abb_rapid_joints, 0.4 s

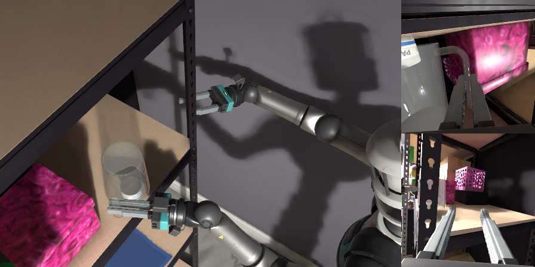R joints 57 27 -36 48 -34 56 -94, 636 -101 56, 48 85 21, 87 -50 1, 44. L joints 30 -9 5 107 -43 -46 16, 589 279 84, 87 50 5, -50 87 5, 9. Torso joints 394. Camera 141 567 1044, 33 -49 -80, -83 -56 0
T_ROB_R: MoveAbsJ [56.8,27.1,-35.7,48.1,-34.1,55.6,-93.9], vmax, fine, tool0;
T_ROB_R: g_MoveTo 44.0;
T_ROB_L: MoveAbsJ [29.6,-9.5,5.0,107.4,-42.5,-45.8,16.0], vmax, fine, tool0;
T_ROB_L: g_MoveTo 9.2;
Set_torso [393.8];

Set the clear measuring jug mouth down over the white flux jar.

T_ROB_L: MoveAbsJ [28.3,-10.0,5.2,106.9,-43.6,-44.0,17.5], vmax, fine, tool0;
T_ROB_L: g_MoveTo 0.0;
